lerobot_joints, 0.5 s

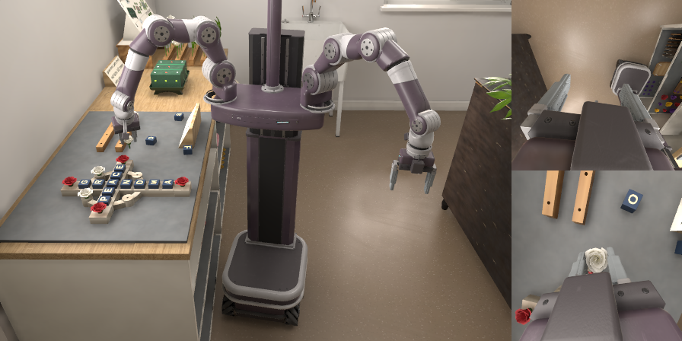R joints 54 18 52 83 -44 38 130, 194 -534 114, -36 -23 -90, -54 84 1, 38. L joints 43 35 25 76 0 45 -43, 398 503 160, 0 0 -100, 0 -100 0, 94. Torso joints 824. Base. Camera 1554 223 932, -82 -15 -55, -18 98 0
{"right_j1.pos": 54.1, "right_j2.pos": 17.7, "right_j3.pos": 51.9, "right_j4.pos": 83.0, "right_j5.pos": -43.8, "right_j6.pos": 37.8, "right_j7.pos": 130.5, "right_grip.pos": 41, "left_j1.pos": 42.9, "left_j2.pos": 34.6, "left_j3.pos": 24.5, "left_j4.pos": 75.6, "left_j5.pos": -0.1, "left_j6.pos": 45.3, "left_j7.pos": -42.9, "left_grip.pos": 100, "t1.pos": 823.9, "forward.pos": 0.0, "left.pos": 0.0, "turn_left.pos": 0.0}

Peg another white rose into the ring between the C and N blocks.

{"right_j1.pos": 35.3, "right_j2.pos": 23.9, "right_j3.pos": 48.5, "right_j4.pos": 76.8, "right_j5.pos": -33.0, "right_j6.pos": 46.2, "right_j7.pos": 138.0, "right_grip.pos": 40, "left_j1.pos": 43.0, "left_j2.pos": 34.5, "left_j3.pos": 24.5, "left_j4.pos": 75.7, "left_j5.pos": 0.0, "left_j6.pos": 45.3, "left_j7.pos": -43.0, "left_grip.pos": 100, "t1.pos": 823.9, "forward.pos": 0.0, "left.pos": 0.0, "turn_left.pos": 0.0}
